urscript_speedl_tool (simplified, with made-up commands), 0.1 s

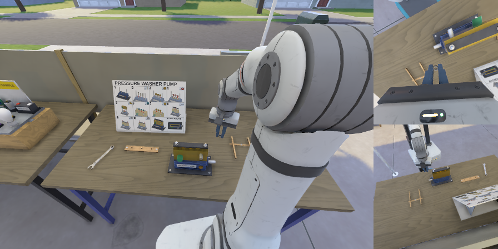R 149 480 461, 0 100 0, -92 0 38, 12. Base. Camera 703, 0 67 74, 100 0 0

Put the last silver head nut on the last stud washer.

speedl(in_tool([0.081, 0.133, -0.011, 0.03, 0.02, -0.60]), a=5)
rq_move(255)
set_base([0.000, 0.000, 0.00])
